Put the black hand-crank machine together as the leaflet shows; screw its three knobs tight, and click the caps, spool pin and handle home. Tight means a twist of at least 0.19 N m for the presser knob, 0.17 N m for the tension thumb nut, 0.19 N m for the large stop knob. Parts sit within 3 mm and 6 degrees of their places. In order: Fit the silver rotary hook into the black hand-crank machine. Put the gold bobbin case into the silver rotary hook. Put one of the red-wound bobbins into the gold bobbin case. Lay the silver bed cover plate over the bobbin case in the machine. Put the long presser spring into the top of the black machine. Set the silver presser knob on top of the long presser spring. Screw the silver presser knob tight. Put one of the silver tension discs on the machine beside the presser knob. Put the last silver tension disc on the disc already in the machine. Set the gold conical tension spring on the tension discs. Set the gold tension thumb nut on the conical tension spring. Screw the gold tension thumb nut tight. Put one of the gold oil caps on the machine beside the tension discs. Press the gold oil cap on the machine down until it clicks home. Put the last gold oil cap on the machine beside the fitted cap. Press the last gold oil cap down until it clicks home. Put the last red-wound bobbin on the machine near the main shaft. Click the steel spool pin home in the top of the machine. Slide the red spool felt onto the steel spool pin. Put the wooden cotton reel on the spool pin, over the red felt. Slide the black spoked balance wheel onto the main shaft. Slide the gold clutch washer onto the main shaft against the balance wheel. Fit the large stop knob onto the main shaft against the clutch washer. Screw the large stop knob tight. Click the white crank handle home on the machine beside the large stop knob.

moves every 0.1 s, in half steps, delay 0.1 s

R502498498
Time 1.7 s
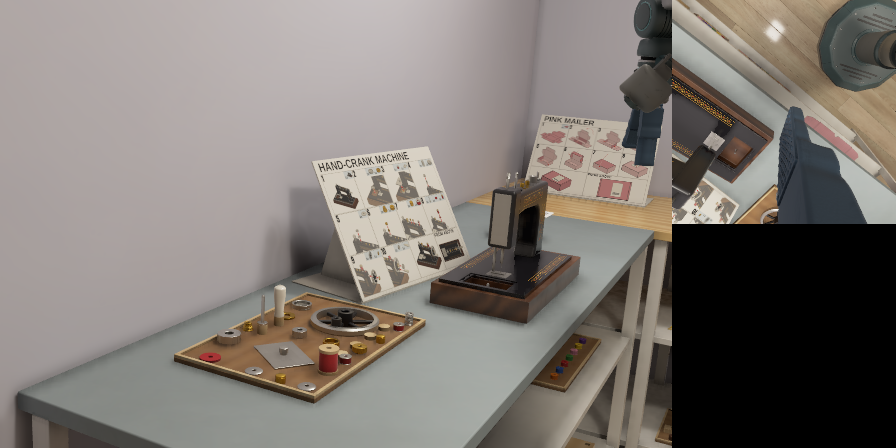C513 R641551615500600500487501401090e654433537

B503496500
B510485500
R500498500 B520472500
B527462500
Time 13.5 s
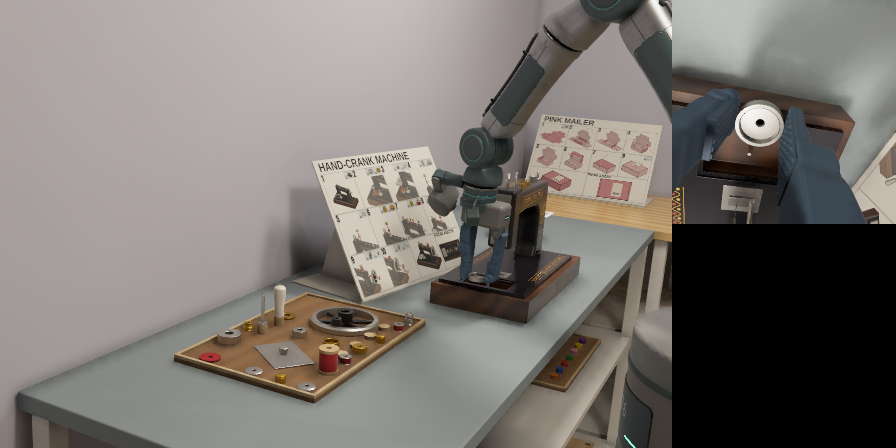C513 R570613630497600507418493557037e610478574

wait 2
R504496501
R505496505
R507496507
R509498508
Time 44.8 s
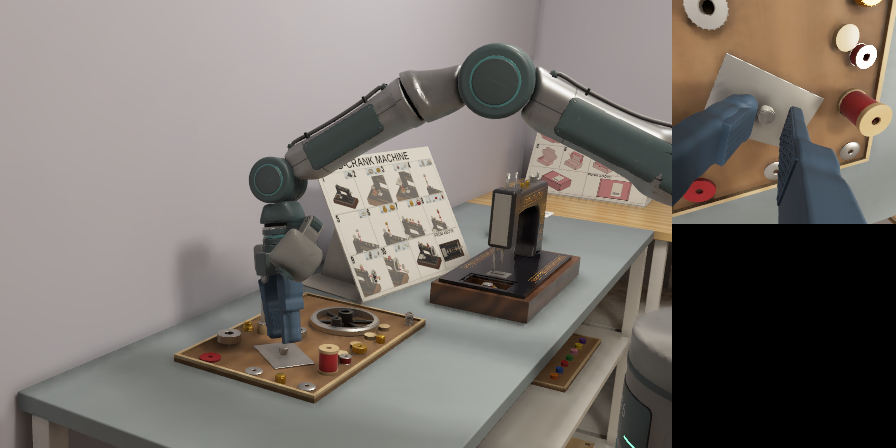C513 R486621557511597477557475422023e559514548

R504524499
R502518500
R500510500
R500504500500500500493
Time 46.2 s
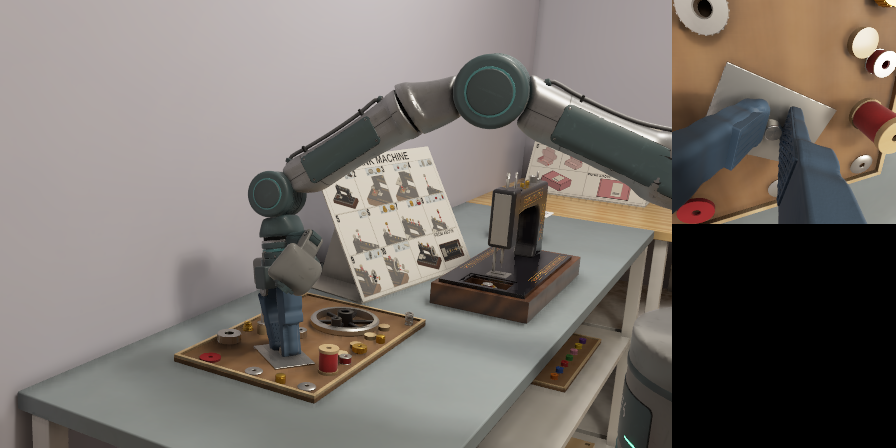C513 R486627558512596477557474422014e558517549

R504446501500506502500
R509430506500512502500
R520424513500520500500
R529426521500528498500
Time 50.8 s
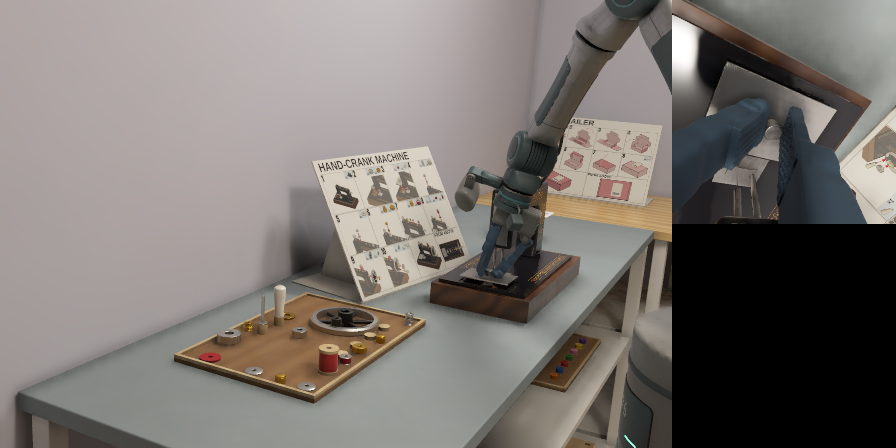C513 R579613638476596512409473531014e620476577

R502506498
R502504498
R502502498
R500502498
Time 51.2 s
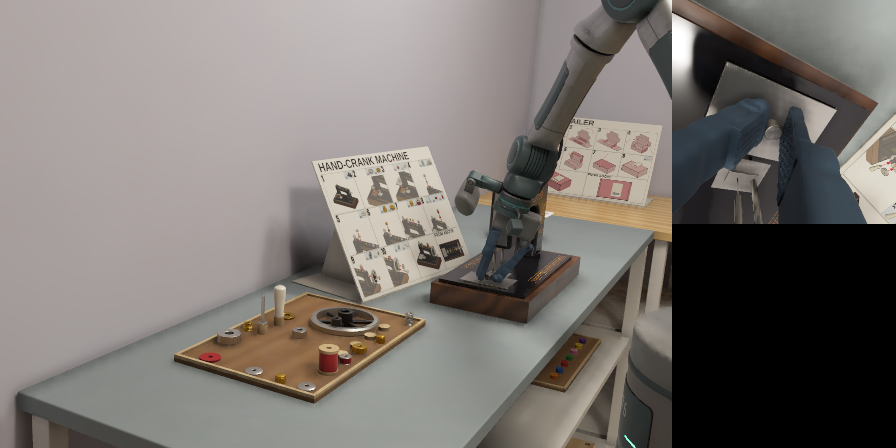C513 R579616639476596513409473531014e620477579

R502500498
R502500498
R500500500
hold
R498500498
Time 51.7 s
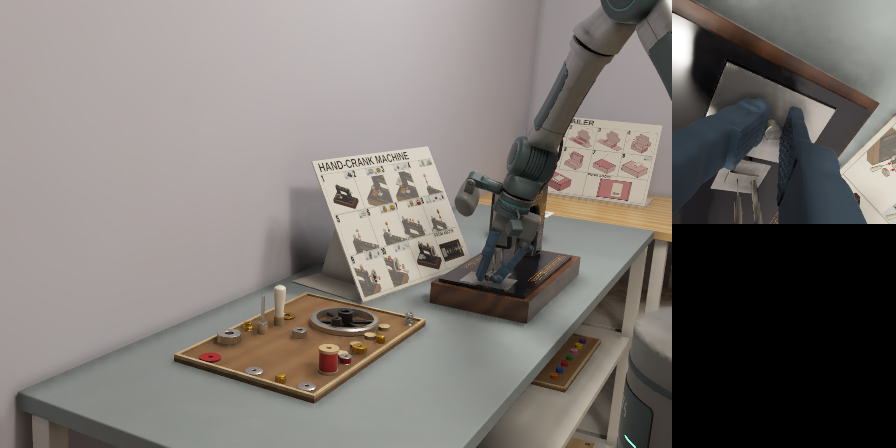C513 R579616639476596513409473531014e620478579

R499500496
R501500494
hold
R503500496
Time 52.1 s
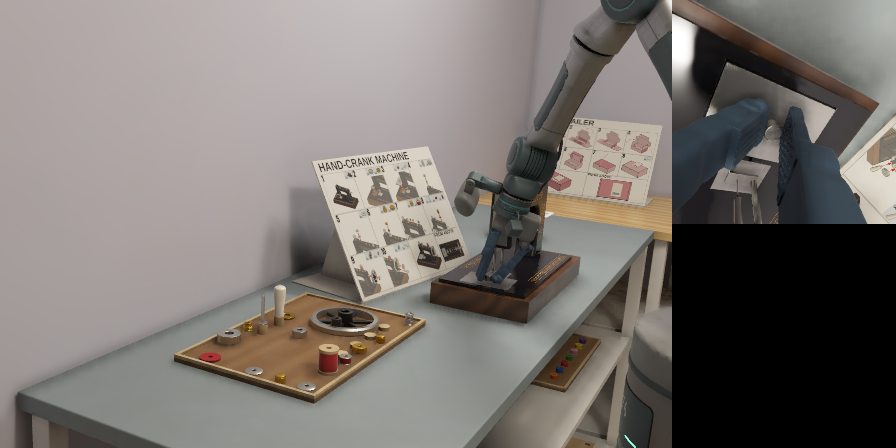C513 R579616638476596513409473531014e620477579

R504500499
hold
R502500500
hold
R500500498
hold
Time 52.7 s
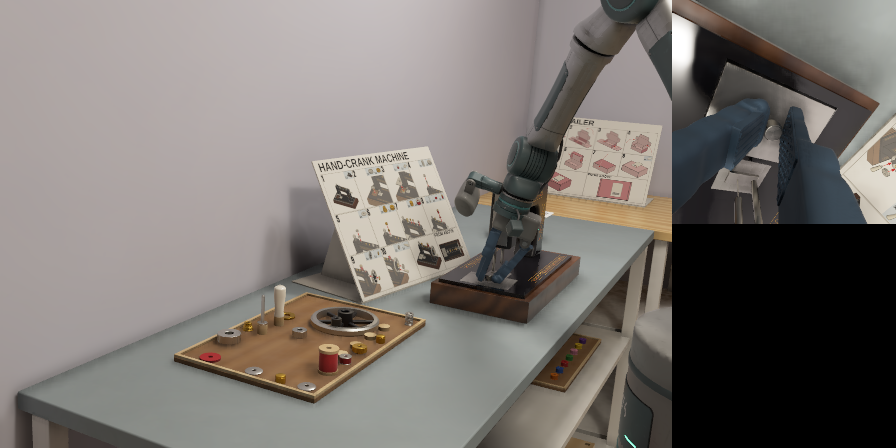C513 R579616639476596513409473531014e620477579

hold
R502500498
R502500500
hold
R500500502
R498500500
R496500497
R497500495
R497500493
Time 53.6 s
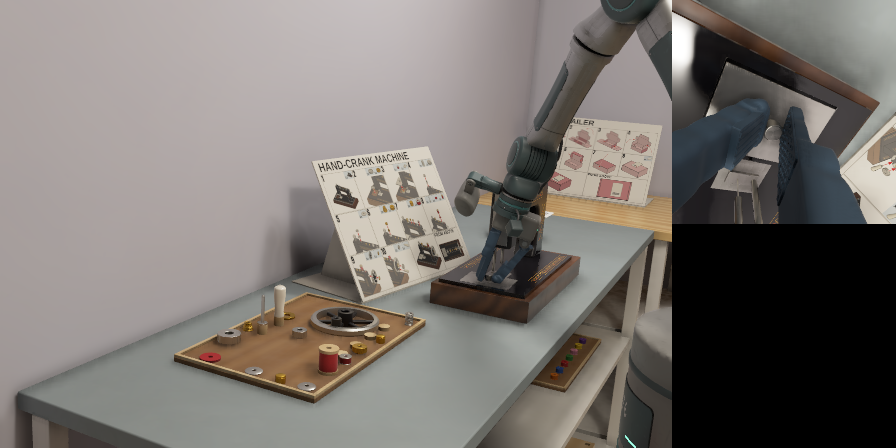C513 R579616639476596513409473531014e619478579

R499500492
R503500494
R505498497
R507496497
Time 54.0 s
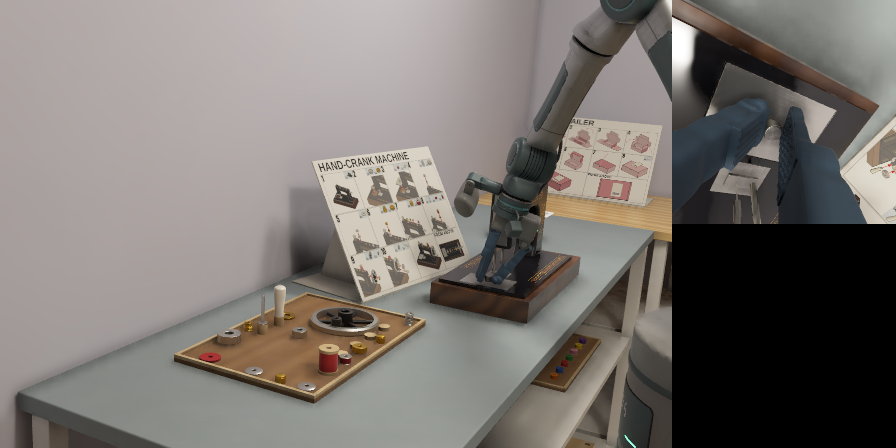C513 R579616638476596513409473531014e620477579

R506496499
R506496501
R504498503
hold
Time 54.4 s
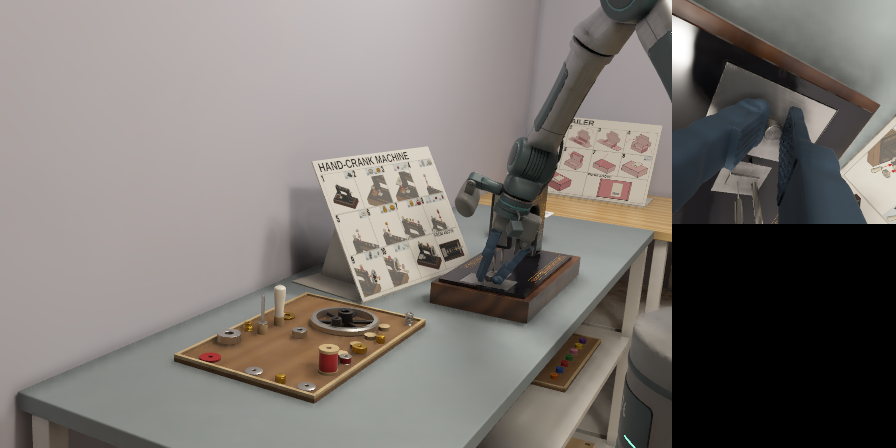C513 R579616638476596513409473531014e620478579

R502496502
R500496500
hold
hold
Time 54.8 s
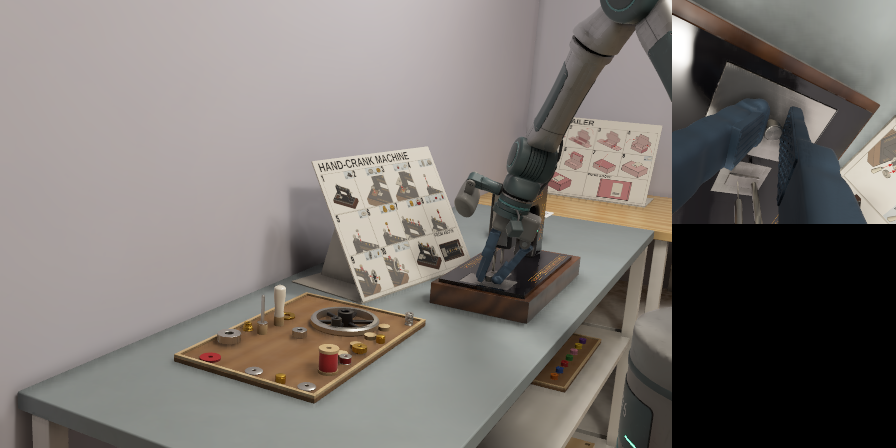C513 R579616638476596513409473531014e620478579

hold
R502498498500500500507
hold
hold
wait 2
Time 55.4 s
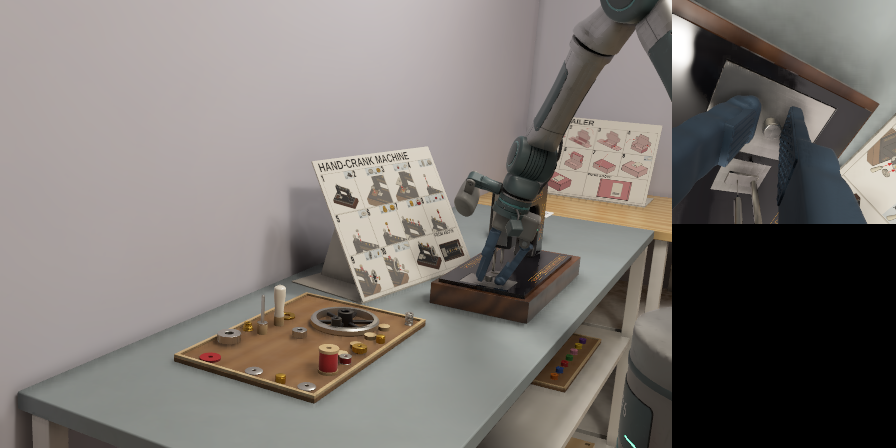C513 R579616638476596513409473531020e620477579

hold
R500498498
R498496500
R498488500
R500474498
R502456498
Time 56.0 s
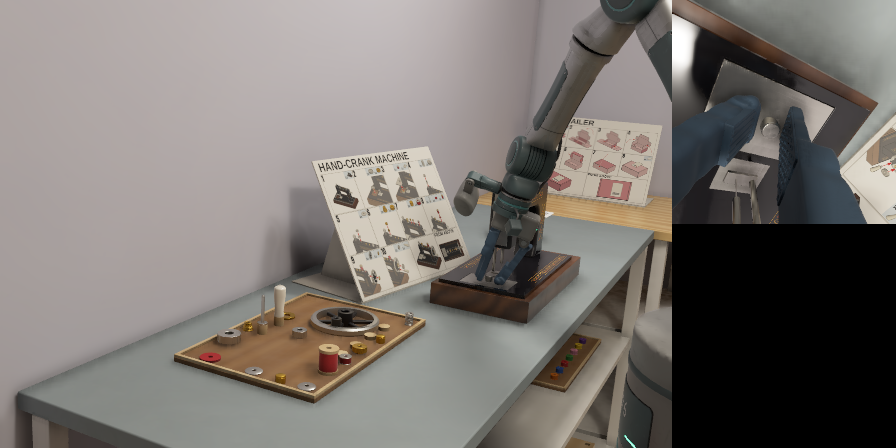C513 R578615639476596513409473531021e620477578

R502440498
R500434498
R501436496
R493448491500498500503
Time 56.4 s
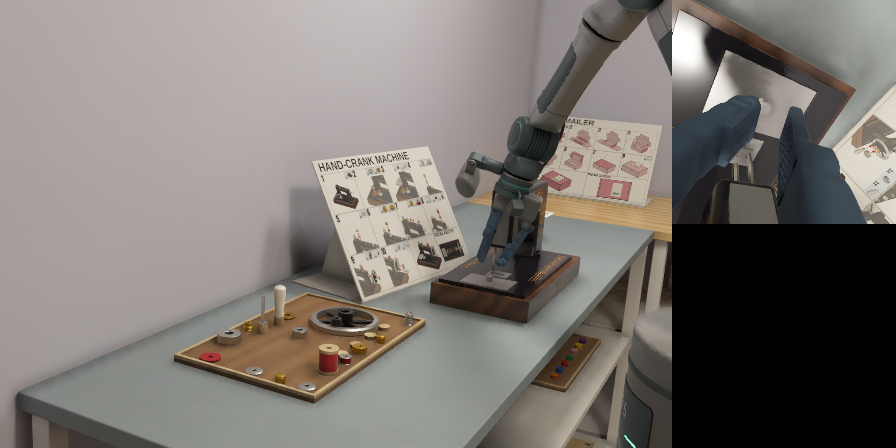C513 R578603639476596513409473531021e624471571

R481464481498494498500
R460482463497486495500
R438500445495478491500
R424514431496468487500
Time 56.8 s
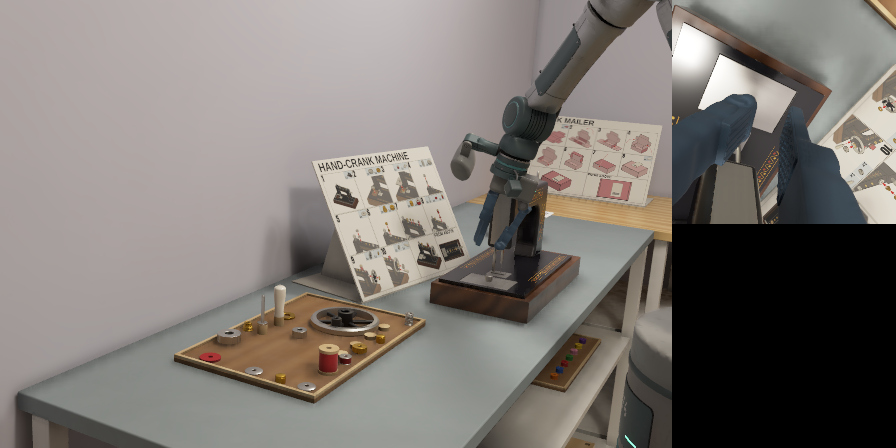C513 R572597633477597510406476525024e620469567

R418526421494460485500
R416536419495454483500
R416540421497452481500
R419544426497456481500
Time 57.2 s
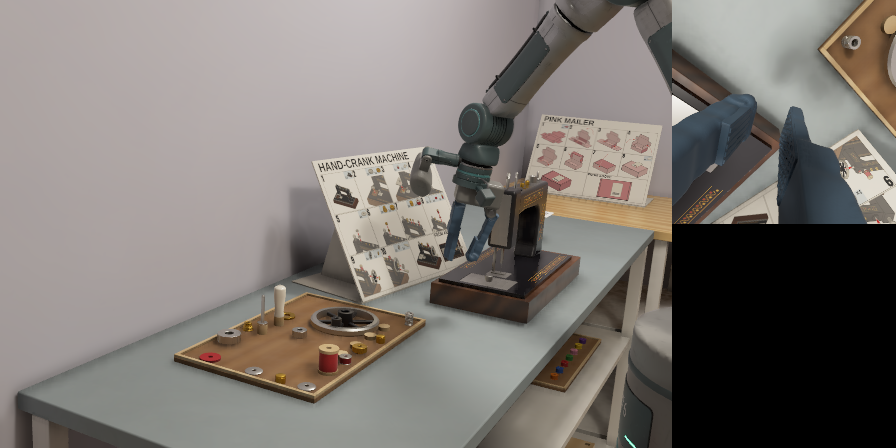C513 R555604617488599502401489497024e606474565

R424546431498462486500
R437546441500472490500
R453544454501482494500
R470538471500490498500
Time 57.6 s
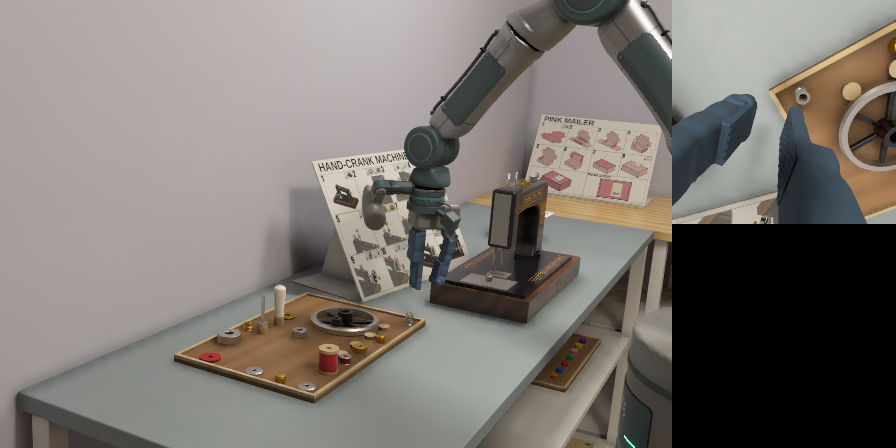C513 R540614604500600500404500472024e592482563

R486532486
R497520495
hold
R502498498
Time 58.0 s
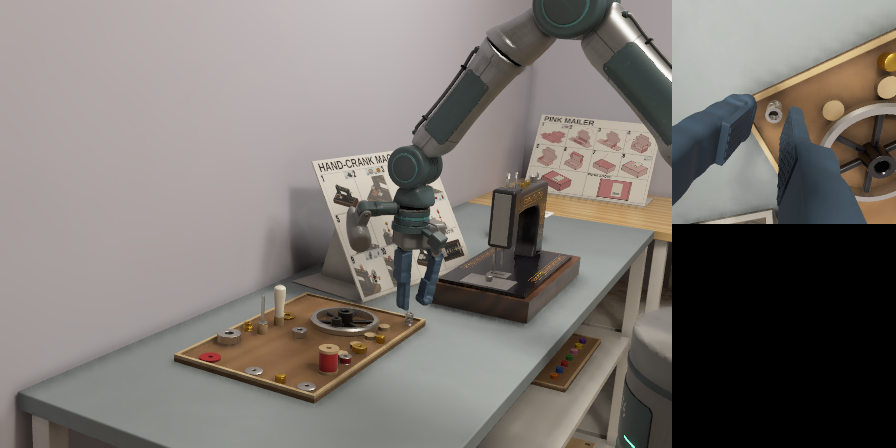C513 R537620601500600500405500469024e589485564

hold
hold
R500510500
R498524502
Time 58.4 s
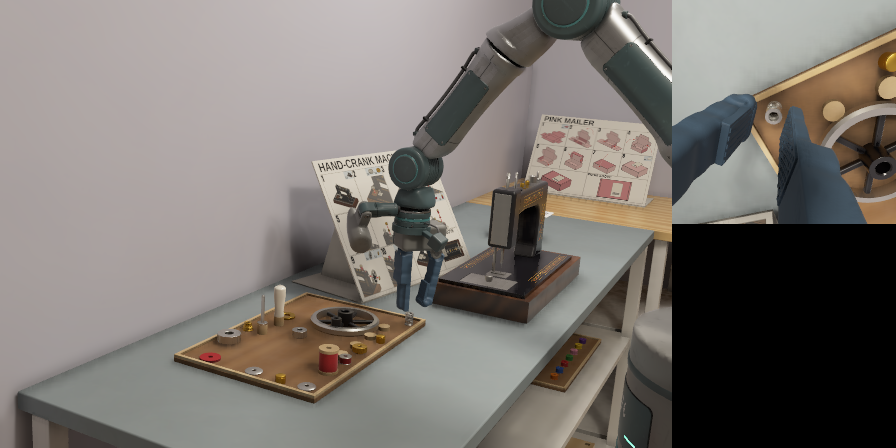C513 R537620601500600500405500469024e589486564

R498528500
R500522498
R504512499
R506506499500500500494
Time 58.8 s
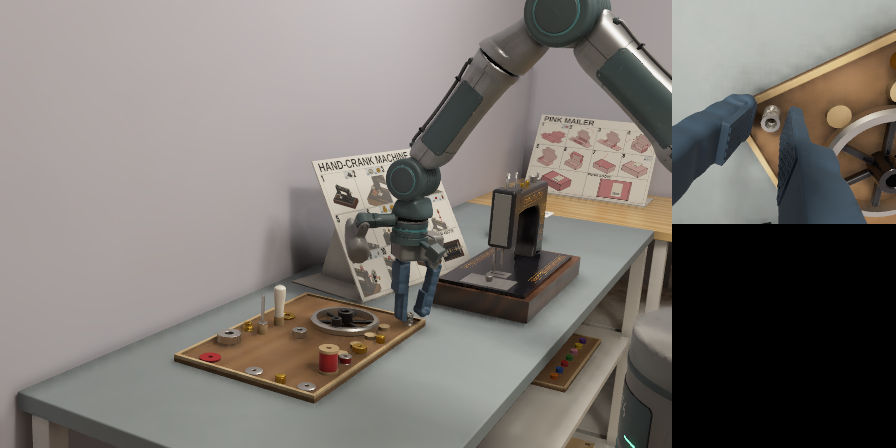C513 R536626602500600500405500469024e586489566

hold
R502500498
hold
R500498498502500500495
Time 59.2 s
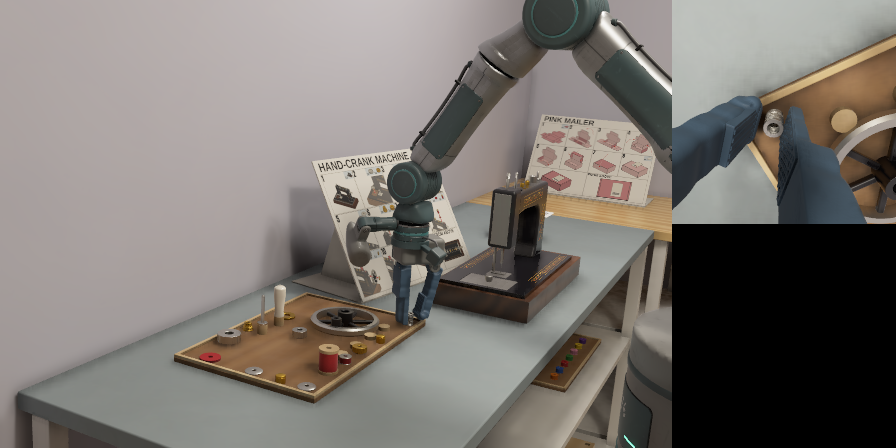C513 R537627602500600500405500469018e586489566

hold
hold
hold
R502484498
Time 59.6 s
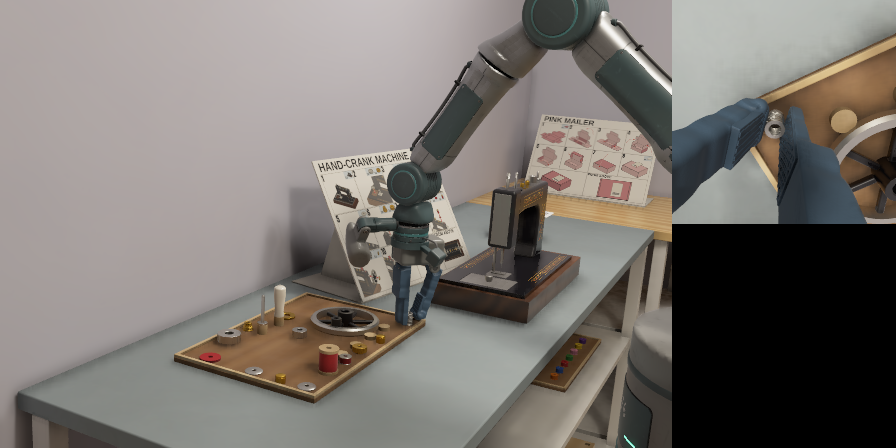C513 R537627602500600500405500469014e586489566

R502466498
R506442501500502500500
R509424506500504500500
R519408517500508500500
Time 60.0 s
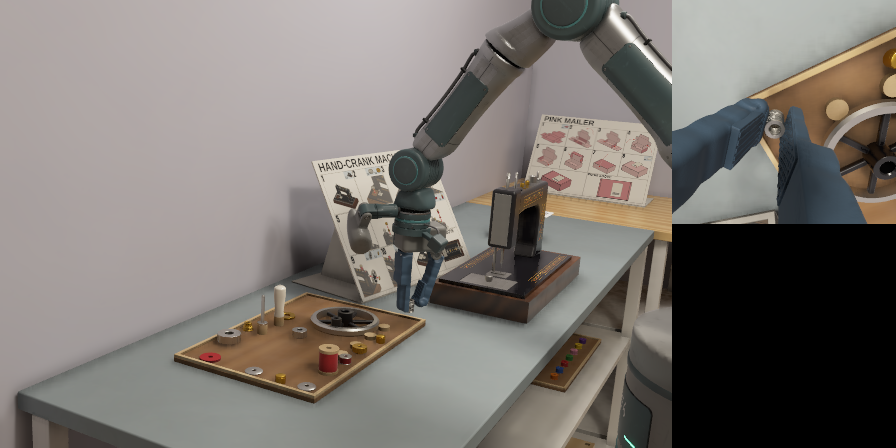C513 R537619602500600501405500470014e589485564

R530398527498512500500
R542394539498516500500
R551396549500518500500
R560400557500522498500
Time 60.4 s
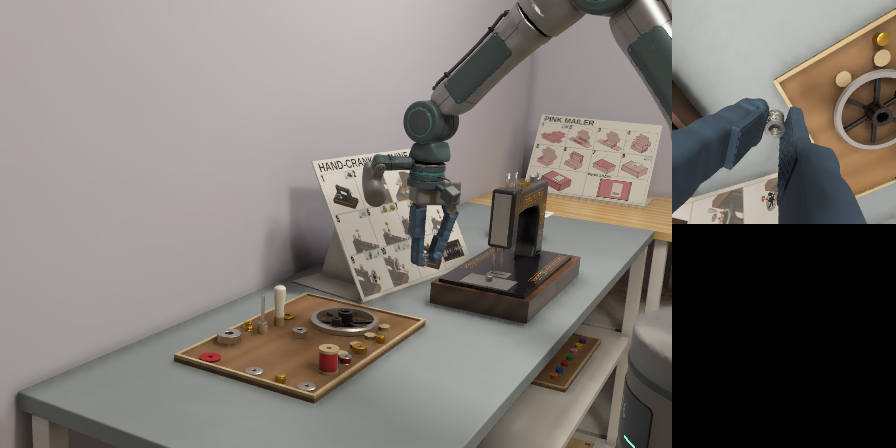C513 R545595611499600500402499481014e603474561

R565406561500522498500
R568412568500522498500
R571416571500524500500
R575420573500524500500
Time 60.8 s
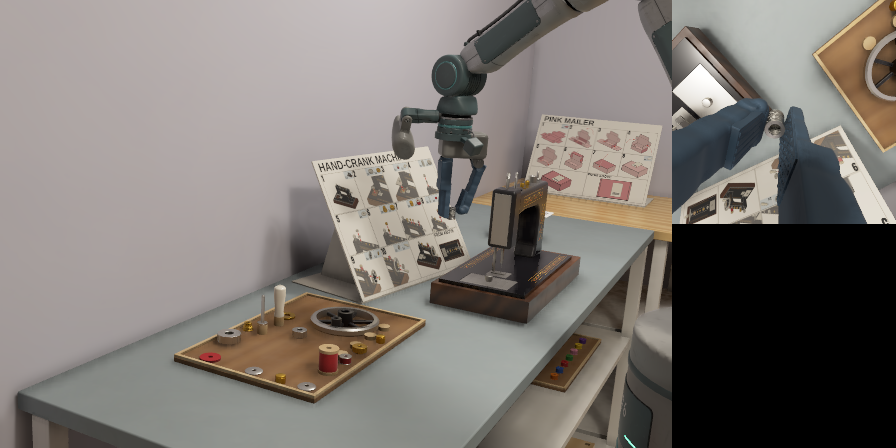C513 R559577625499600500400499498014e615469561

R577422574500522498500
R579428576500520498500
R579436576502518498500
R575448571502514498500
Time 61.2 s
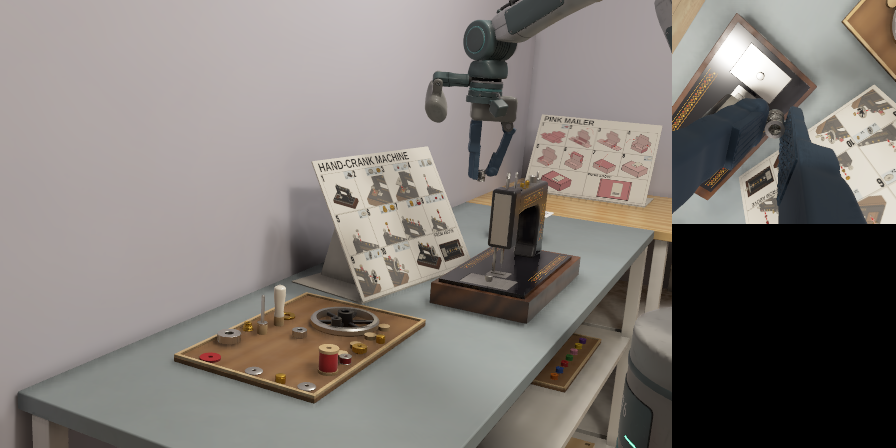C513 R575562642499600500401499513014e622468564

R566460564500510498500
R552480551500506500500
R540498537
R525512520
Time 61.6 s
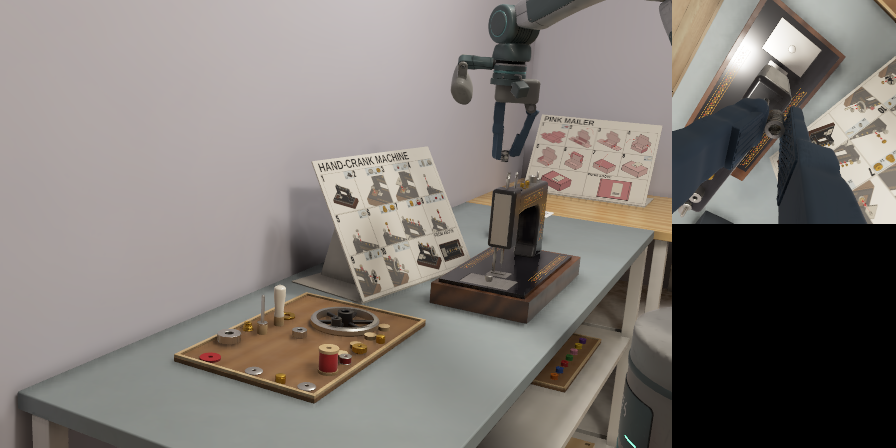C513 R587557653499600499402499518014e626470570

R511518506502500498500
R502514498
hold
R502498498
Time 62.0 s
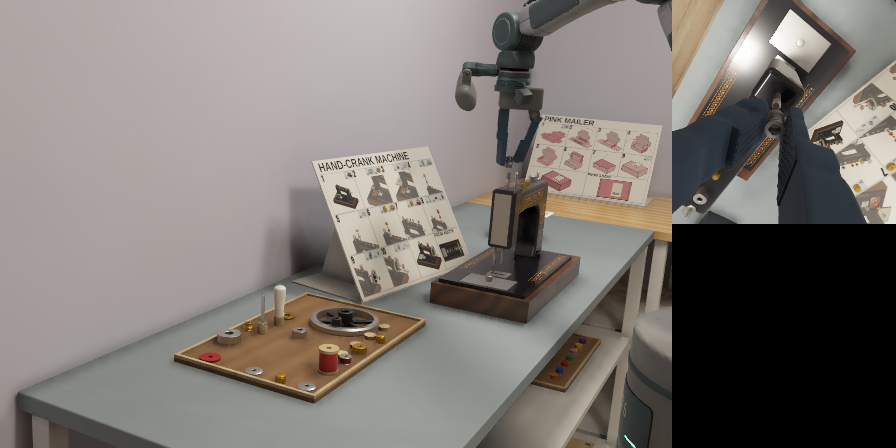C513 R588560654500600500402500518014e626470571

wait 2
R501498494
R502498490502500502500
R502498488
R504498490
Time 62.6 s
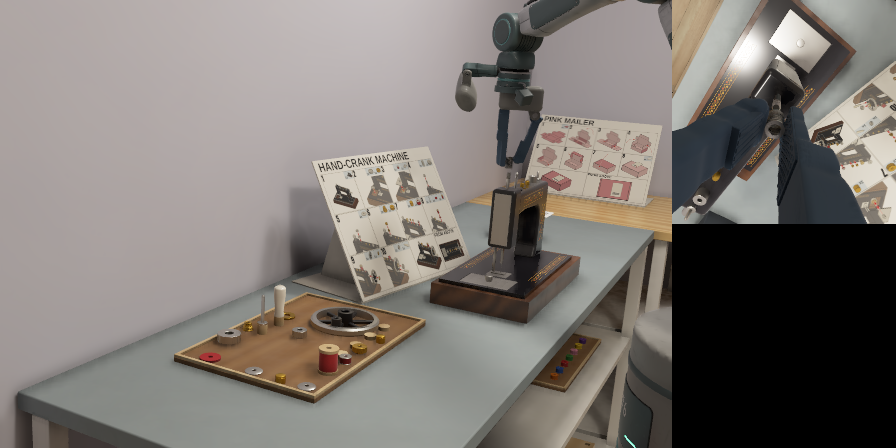C513 R588560654499600501402499518014e626469570

R501502494
R501504496
R503506496
R503508496
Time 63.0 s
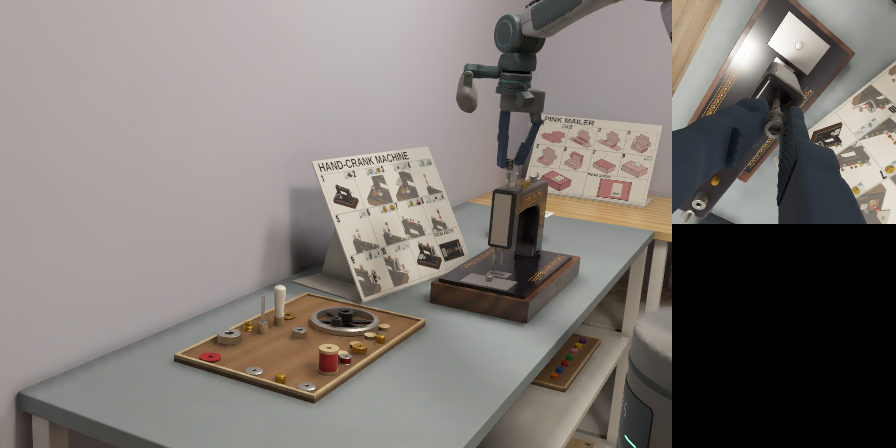C513 R588561653499600501402499518014e626469569

R503508496500500502500
R502508498
R502508498
R502508498
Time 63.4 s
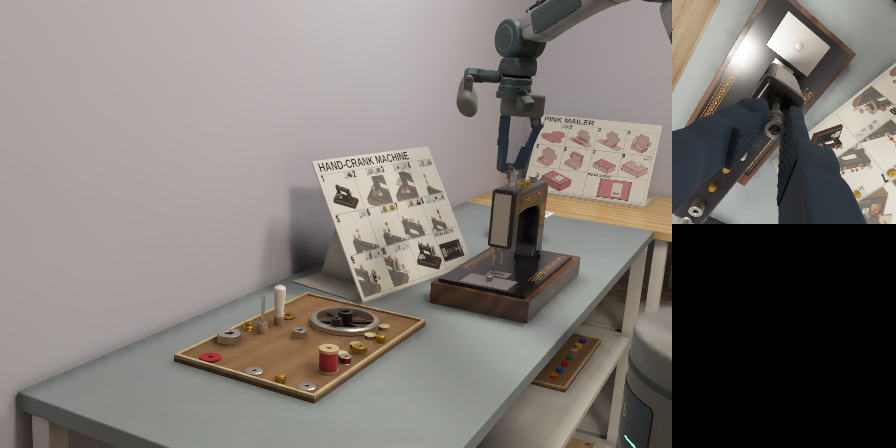C513 R588564653498600501402498518014e626470570

R503508496
R503508496
R503508496
R500508498
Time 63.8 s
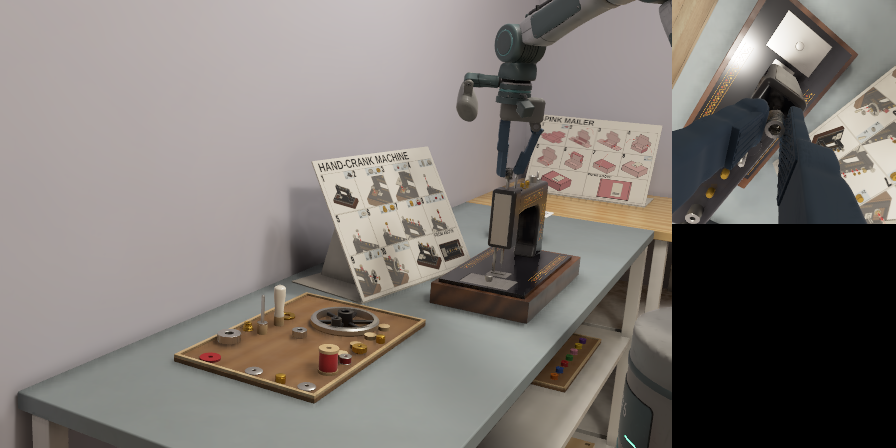C513 R588566653498600501402498518014e626470570

R502508498
R502510498
R502508498
R501508496
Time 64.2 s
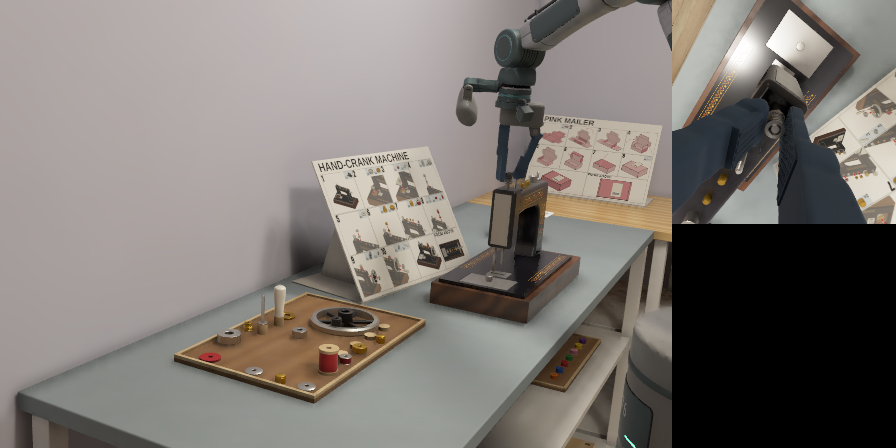C513 R588569653498600501402498518014e626471571

R503508496
R503508496
hold
hold
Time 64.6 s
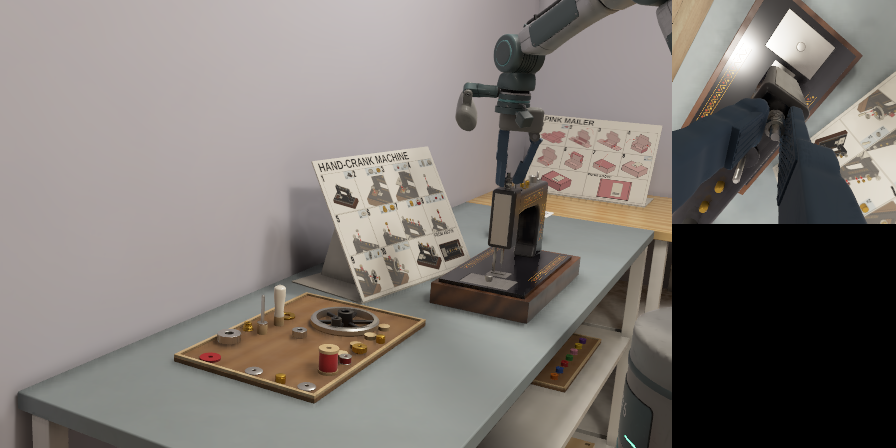C513 R588571653498600500402498518014e625471572

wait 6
R502496498500500500508
hold
hold
hold
